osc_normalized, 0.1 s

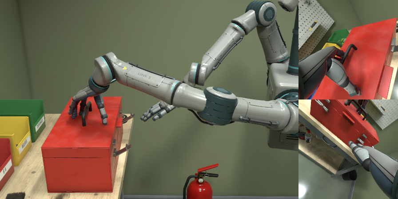R 484 75 79, 0 0 -100, 97 23 0, 26, tips 55 104 74, 27 140 92, 5 150 97, -18 141 93, -40 120 81. L 717 262 171, -1 1 -100, -93 36 1, 93, tips 13 14 121, 21 -103 119, 3 -112 121, -13 -106 119, -28 -102 98. Camera 266 1242 655, 23 -90 -37, -97 -24 -1

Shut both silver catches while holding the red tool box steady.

[0.089, 0.024, -0.028, 0.008, -0.030, 0.000, 0.45, 0.000, 0.000, 0.000, 0.000, 0.000, 0.000, 0.000, 0.000, 0.000, 0.000, 0.000, 0.000, 0.000, 0.000, 0.000, 0.000, 0.000, -0.004, 0.000, 0.000, 0.000, -0.97, 0.003, -0.006, 0.002, 0.000, 0.000, 0.000, 0.001, 0.007, 0.003, 0.000, 0.000, 0.000, 0.000, 0.000, 0.000]
